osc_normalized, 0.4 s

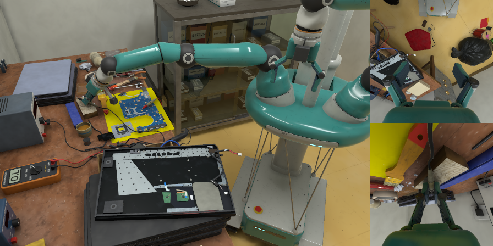R 413 -858 806, 3 -62 -78, 100 -4 7, 10. L 432 -76 1075, 0 0 -100, 0 100 0, 96. Camera 1176 -70 1465, -73 -32 -61, -41 91 1

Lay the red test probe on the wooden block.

[0.002, 0.005, 0.019, 0.000, 0.000, 0.000, 0.51, 0.000, 0.000, 0.000, 0.000, 0.000, 0.000, -1.00]
